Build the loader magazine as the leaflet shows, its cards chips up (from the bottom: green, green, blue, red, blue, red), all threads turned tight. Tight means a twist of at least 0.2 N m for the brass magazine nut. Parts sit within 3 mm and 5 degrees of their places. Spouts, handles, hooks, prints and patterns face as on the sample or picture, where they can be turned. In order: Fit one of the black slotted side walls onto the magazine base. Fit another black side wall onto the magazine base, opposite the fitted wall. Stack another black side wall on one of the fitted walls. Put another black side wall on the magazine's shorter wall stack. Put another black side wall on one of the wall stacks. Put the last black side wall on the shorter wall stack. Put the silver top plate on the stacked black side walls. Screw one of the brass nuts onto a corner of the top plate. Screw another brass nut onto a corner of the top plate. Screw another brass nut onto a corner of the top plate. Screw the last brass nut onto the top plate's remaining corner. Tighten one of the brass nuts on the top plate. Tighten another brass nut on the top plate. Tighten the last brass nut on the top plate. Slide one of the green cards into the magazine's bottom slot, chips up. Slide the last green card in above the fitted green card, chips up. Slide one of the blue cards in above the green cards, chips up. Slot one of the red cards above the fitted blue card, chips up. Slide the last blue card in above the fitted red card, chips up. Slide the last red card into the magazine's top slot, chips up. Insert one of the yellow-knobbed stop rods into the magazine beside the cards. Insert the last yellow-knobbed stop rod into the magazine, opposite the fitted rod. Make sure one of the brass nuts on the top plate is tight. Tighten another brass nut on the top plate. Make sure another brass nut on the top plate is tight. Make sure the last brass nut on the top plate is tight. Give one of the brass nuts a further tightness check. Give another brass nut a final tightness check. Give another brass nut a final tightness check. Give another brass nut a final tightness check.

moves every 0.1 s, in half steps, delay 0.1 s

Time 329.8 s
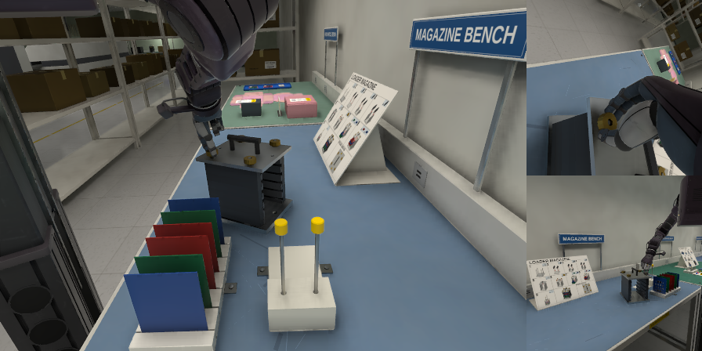C525 R468559409518598505465501594019t513522604i520554605m506554605r492536547l482535542e490492327

hold
R499500502
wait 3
R502502501495500519500t501512497i499493498m499494498
R503504503489500535500t500502500i500499500m500499500
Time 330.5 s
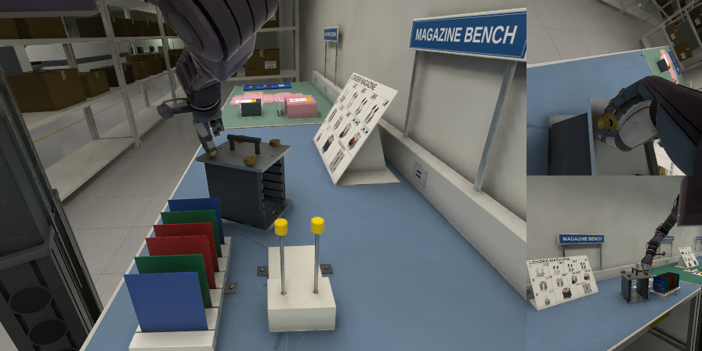C525 R468559409515599505465501594019t513522604i520554605m505554605r492536547l482535542e491492327

R505502504489500532500t500498500i500502500m500502500
R502502501t500496500i500504500m501504500
Rt500495500i500507500m500507500r500499501l500500501
R497500500i500506500r500498503l500499503
